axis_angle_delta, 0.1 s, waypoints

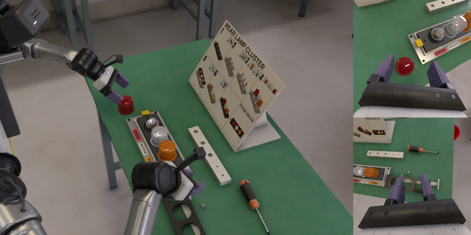R 499 -328 1061, 70 16 -70, 23 -97 0, 36. L 492 244 924, 60 -42 -68, -58 -82 0, 79. Base. Camera 169 -932 1979, 30 65 -70, 91 -41 1

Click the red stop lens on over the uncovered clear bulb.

right position: 0.0 0.0 0.0; rotation: -0.77 0.24 0.59 0.4
left position: -0.6 2.2 -0.3; rotation: 0.37 0.37 0.85 1.4
base: 0.0 0.0 0.0
